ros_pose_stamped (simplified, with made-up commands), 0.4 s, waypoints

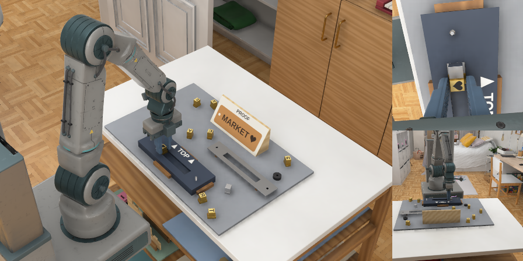R 371 41 50, 0 0 -100, 100 -10 0, 22. Camera -438 -921 1218, 53 54 -66, 71 -70 0
pose: {position: {x: 0.3709, y: 0.0410, z: 0.0503}, orientation: {x: -0.740, y: -0.673, z: 0.003, w: 0.001}}
gripper: {position: 0.0224}

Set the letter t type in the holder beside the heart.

pose: {position: {x: 0.3711, y: 0.0413, z: 0.0541}, orientation: {x: -0.740, y: -0.672, z: 0.003, w: 0.001}}
gripper: {position: 0.0279}
